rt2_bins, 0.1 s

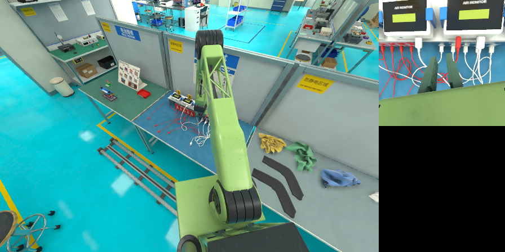R 839 -94 173, 44 -25 -86, -49 -87 1, 21. Base. Head -10 52. Camera 13 181 1088, 61 -11 -79, -17 -99 0

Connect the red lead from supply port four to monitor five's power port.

0 136 147 125 128 128 153 204 128 128 128 128 128
